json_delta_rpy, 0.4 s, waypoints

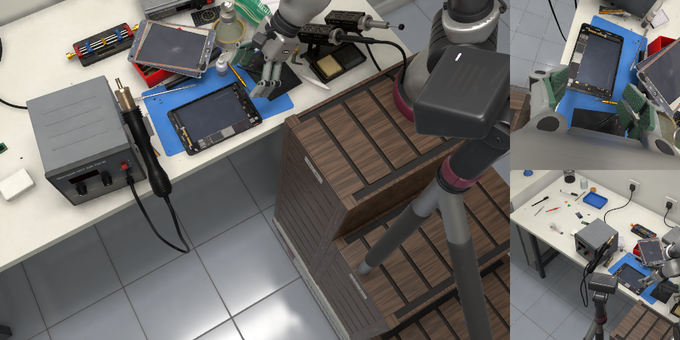R 494 277 902, 2 56 -83, 100 -3 0, 90. Camera -66 586 1821, 35 -20 -91, -50 -87 0

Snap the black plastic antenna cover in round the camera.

{"arm": {"position": {"x": 0.6, "y": -1.6, "z": 4.1}, "rotation": {"roll": -0.3, "pitch": -0.1, "yaw": 0.0}}}
